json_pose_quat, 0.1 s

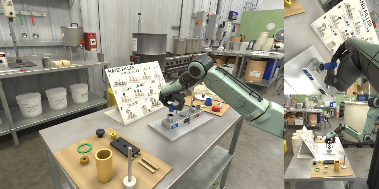R 554 60 111, 6 -33 -94, 99 17 1, 8, tips 22 37 129, 24 72 130, 8 54 76, -14 51 67. Base. Camera 120 613 437, 71 -60 -36, -64 -77 3
{"arm": {"position": [0.554, 0.060, 0.111], "rotation": [0.133, 0.635, 0.753, -0.107], "gripper": 0.008, "thumb": [0.022, 0.037, 0.129], "index": [0.024, 0.072, 0.130], "middle": [0.008, 0.054, 0.076], "ring": [-0.014, 0.051, 0.067]}, "base": [0.000, 0.000, 0.000]}

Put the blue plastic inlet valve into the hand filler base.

{"arm": {"position": [0.554, 0.060, 0.100], "gripper": 0.000, "thumb": [0.023, 0.041, 0.127], "index": [0.025, 0.067, 0.128], "middle": [0.008, 0.053, 0.076]}}
